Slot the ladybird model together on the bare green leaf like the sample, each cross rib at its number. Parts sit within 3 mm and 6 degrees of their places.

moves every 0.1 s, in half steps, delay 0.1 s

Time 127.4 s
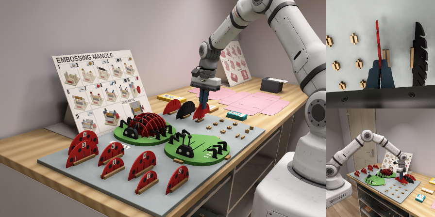C516 R551590589500600500416501554002e580480519

R496492381
R496496375
R495496372
R496498373
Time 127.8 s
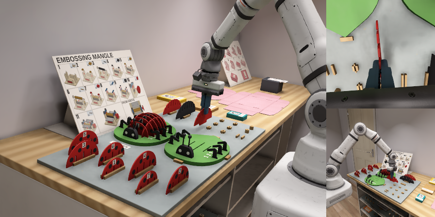C516 R550589565500600500416500554002e580468506

R496500375
R496502375
R494502378
R495502387
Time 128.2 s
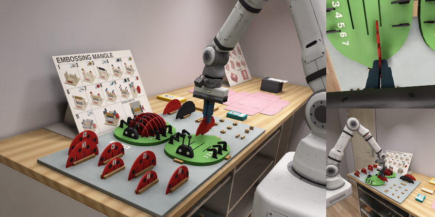C516 R550589539501600500416500554002e581458492

R496504402
R497506422
R496506441
R498508461
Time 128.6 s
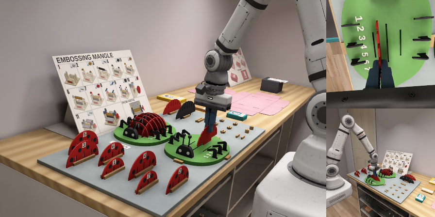C516 R549590520501600500416501554002e581453481

R499508474
hold
R500502496
hold
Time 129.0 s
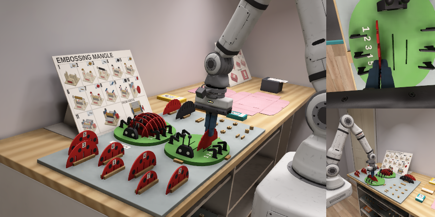C516 R549591516501600499416501554002e581453479

hold
hold
R502504501
R503508499
R501510498
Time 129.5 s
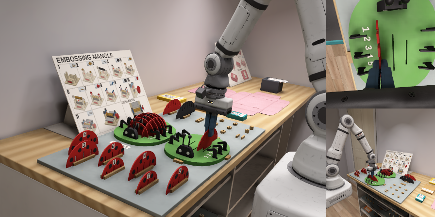C516 R549591516501600499416501554002e580453479

R500510500
R500510500
R502510501
R500510500
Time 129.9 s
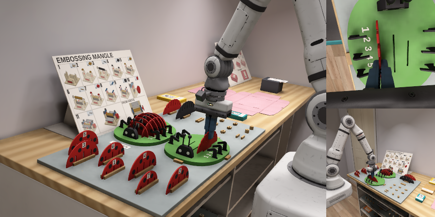C516 R549593516500600499416501554002e579454481

R500512500
hold
hold
R501502498500500500510
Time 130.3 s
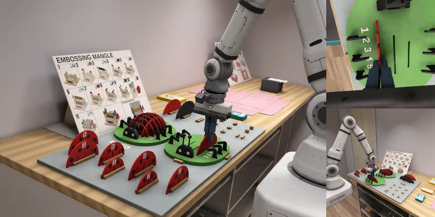C516 R549595516501600499416501554002e578455482

hold
R500500500
hold
hold
